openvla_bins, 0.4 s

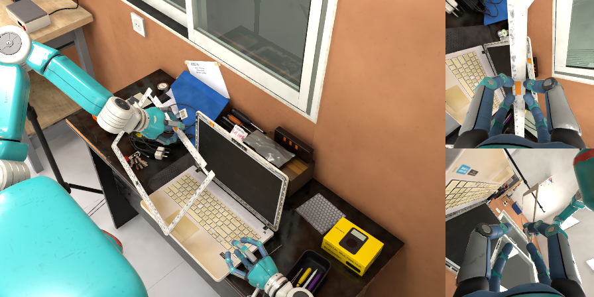R 37 262 1200, -67 -53 51, -13 -60 -79, 39, tips 0 -26 123, 26 0 123, 0 26 123, -26 0 123. L -132 -59 1287, 61 11 79, 4 -99 11, 23, tips 0 17 122, 21 0 121, 0 -20 122, -17 0 121. Camera 1213, -2 -68 -73

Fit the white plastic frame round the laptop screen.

110 114 142 128 128 128 79 128 128 128 128 128 128 128 128 128 128 128 128 163 147 122 122 125 92 17 128 128 128 128 128 128 128 128 128 128 128 128
